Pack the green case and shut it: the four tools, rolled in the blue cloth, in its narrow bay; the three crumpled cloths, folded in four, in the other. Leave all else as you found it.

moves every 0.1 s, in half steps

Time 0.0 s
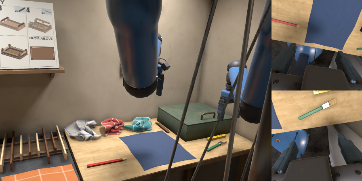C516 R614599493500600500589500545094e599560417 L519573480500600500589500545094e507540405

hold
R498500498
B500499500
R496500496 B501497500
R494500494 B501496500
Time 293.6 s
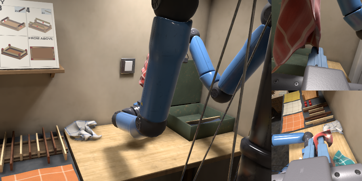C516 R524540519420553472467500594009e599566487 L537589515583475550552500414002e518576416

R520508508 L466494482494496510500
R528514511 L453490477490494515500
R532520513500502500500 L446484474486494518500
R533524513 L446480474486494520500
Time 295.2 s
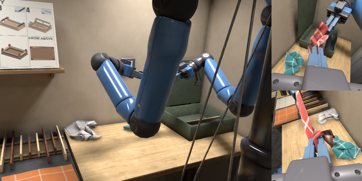C516 R543568525415549479476500597009e614575470 L509556507568534564569500427002e513576414

R493536491501512503500 L496444509485490516500
R491530490499510502500 L499454508486490514500
R490524492499510502521 L500466506490492509500
R495516496 L501480503496496505500
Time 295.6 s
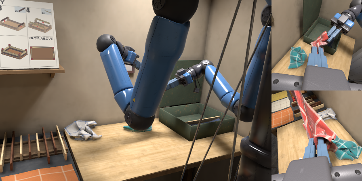C516 R541574523412546486484500599009e617577462 L510547509560547564573500432002e509573422

hold
L498498499
hold
hold
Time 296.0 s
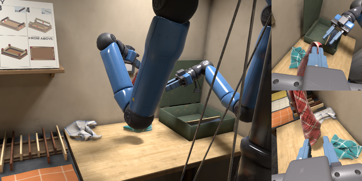C516 R541575523413547486484500599030e617577461 L509546509560547565573500432002e508573423

R504498501500500500518
R518494503
R534490507500500500518
R535492503500502500500
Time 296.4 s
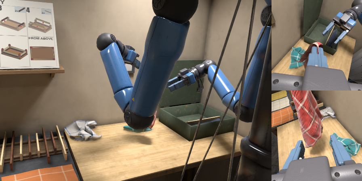C516 R546573524413547486484500599062e617577461 L509547509560547565573500432002e508573423

R529500497500504500505
R519512490499506502500
R510522487499506502500
R504538484499508502500
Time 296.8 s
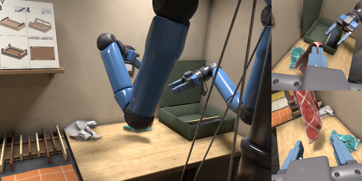C516 R549577522412546490489500599066e619577456 L509547509560547565573500432002e508573423

R500554485501510503504
R496568483501510503500
R495576481499508502500
R494572483499508502500
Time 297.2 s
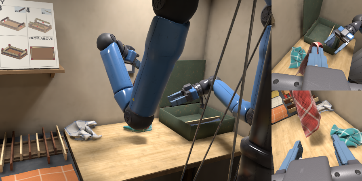C516 R549592518410544496496500600070e622578445 L509547509560547565573500432002e508573423

R493558486
R495532491500502500500
hold
hold
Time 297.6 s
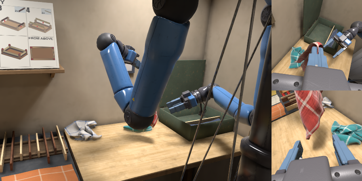C516 R548598516410544498498500600070e623578441 L509547509560547565573500432002e508573423

hold
hold
hold
hold
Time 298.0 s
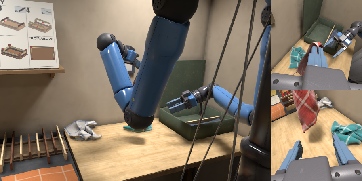C516 R548598516410544498498500600070e623578441 L509547509560547565573500432002e508573423

hold
hold
hold
R500500500
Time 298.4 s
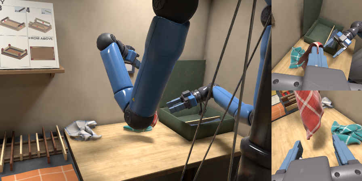C516 R548598516410544498498500600070e623578441 L509547509560547565573500432002e508573423

hold
hold
hold
hold
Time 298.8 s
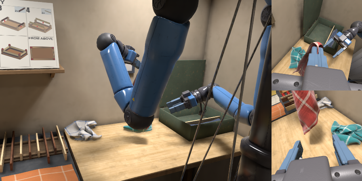C516 R548598516410544498498500600070e623578441 L509547509560547565573500432002e508573423

hold
hold
hold
hold
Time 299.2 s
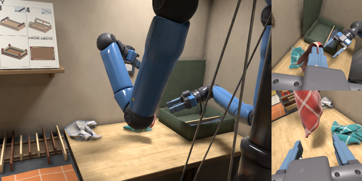C516 R548598516410544498498500600070e623578441 L509547509560547565573500432002e508573423

hold
hold
hold
hold
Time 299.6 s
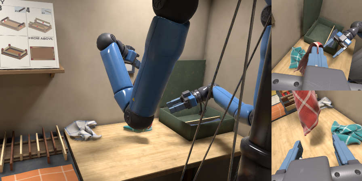C516 R548598516410544498498500600070e623578441 L509547509560547565573500432002e508573423

hold
hold
hold
hold
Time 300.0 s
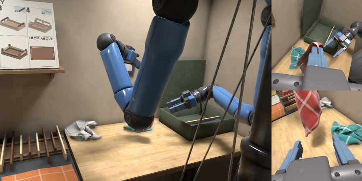C516 R548598516410544498498500600070e623578441 L509547509560547565573500432002e508573423

hold
hold
hold
hold
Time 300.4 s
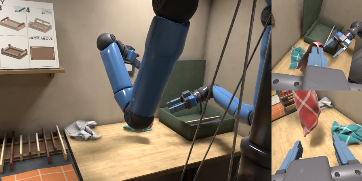C516 R548598516410544498498500600070e623578441 L509547509560547565573500432002e508573423

hold
hold
hold
hold
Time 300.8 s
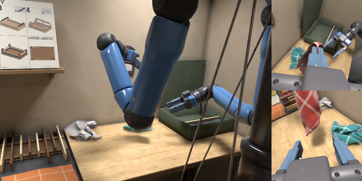C516 R548598516410544498498500600070e623578441 L509547509560547565573500432002e508573423

hold
hold
hold
hold
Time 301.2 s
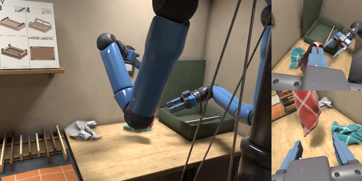C516 R548598516410544498498500600070e623578441 L509547509560547565573500432002e508573423

hold
hold
hold
hold
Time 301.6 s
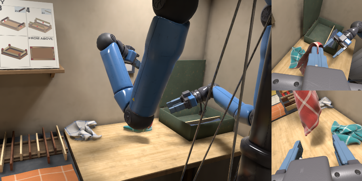C516 R548598516410544498498500600070e623578441 L509547509560547565573500432002e508573423

hold
hold
hold
hold
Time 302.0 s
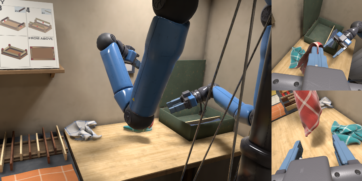C516 R548598516410544498498500600070e623578441 L509547509560547565573500432002e508573423

hold
hold
hold
hold
hold
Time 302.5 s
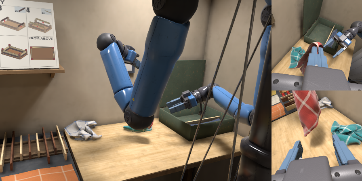C516 R548598516410544498498500600070e623578441 L509547509560547565573500432002e508573423

hold
hold
hold
hold
R494498498500502500497 L499498502500494500500
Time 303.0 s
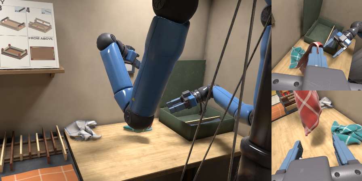C516 R548598516410544498498500600070e623578441 L509547509560547565573500432002e508573423

R488496497501504503496 L497498503500486500500
R484496496501504503500 L494498504500480500500
R483496493499506502500 L493496506500474500500
R481494493499506502497 L495496507500472500500
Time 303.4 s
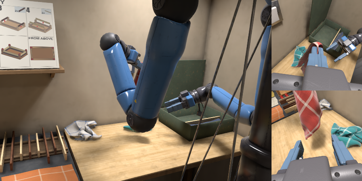C516 R544598516410543501501500600066e624577440 L508546510550547573582500443002e511574420

R477494493501506503494 L495496507500472500500
R474494494500508504500 L493496506502472501500
R474494494500508504497 L493498506502474501500
R475494492501508503500 L491498505500474500500
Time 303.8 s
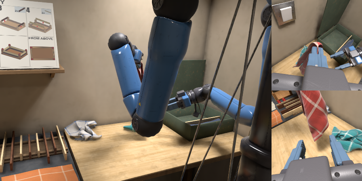C516 R539596514409540506507500600057e626577438 L507546511534547582592500462002e515576416

R475494492501508503497 L492496503500472500500
R477494493500508504500 L492496503500472500500
R477494493500506504497 L493498506500472500500
R475492492499506502500 L493498506500474500500
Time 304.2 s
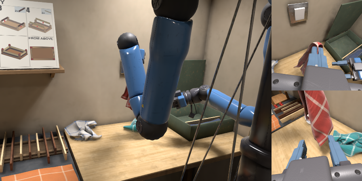C516 R533595513408538512512499599051e628577437 L505545512515547587598500482002e519576413

R474492494499508502497 L492498503500474500500
R474494494500508504500 L492496503500472500500
R477494493500506504497 L492496503500472500500
R481494494501506503500 L493496501500474500500
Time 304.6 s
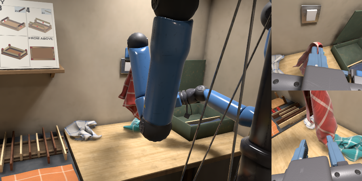C516 R528594511408536517518500598045e629577437 L503544513497547588600500503002e521577411

R483494495501506503500 L493496501500474500500
R485496494501504503500 L495498502500478500500
R487496495499504502500 L495500502500484500500
R493498497 L497500501500492500500
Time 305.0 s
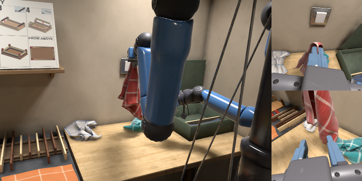C516 R524593510408534520522500598045e630577438 L502544514483547587598500520002e523577412

hold
hold
hold
hold
